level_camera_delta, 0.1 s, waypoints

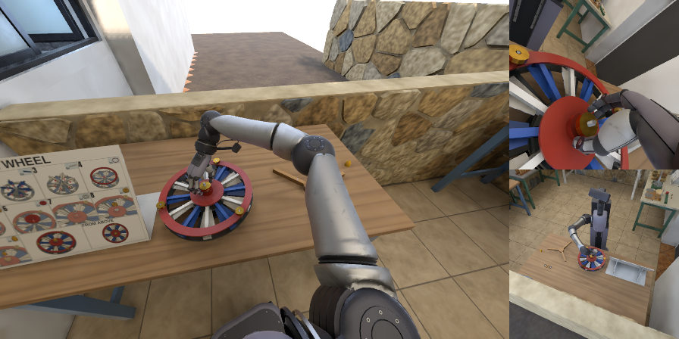R -162 434 348, 0 100 -1, -53 0 -85, 41, tips 13 12 105, 20 66 106, 5 66 106, -8 34 55. Base. Head -26 46. Camera 540, 0 72 70, 100 0 0

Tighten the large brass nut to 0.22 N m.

R502500500500499500501t500500500i500500500m500501500r500500500 B500500500 E500500
